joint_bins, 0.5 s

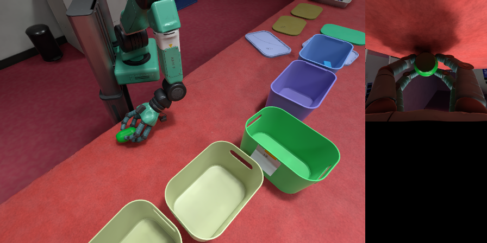R joints 66 42 130 -78 54 80, 19 -397 833, -76 -25 -60, 31 -95 0, 35, tips 19 -26 146, 18 26 146, -18 24 146, -18 -24 146. Torso joints 724. Camera 172 -852 1447, 8 62 -78, 99 -14 -1

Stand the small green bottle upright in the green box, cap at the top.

134 87 113 183 115 88 36 128 128 128 128 128 128 128 128 128 128 128 128 128
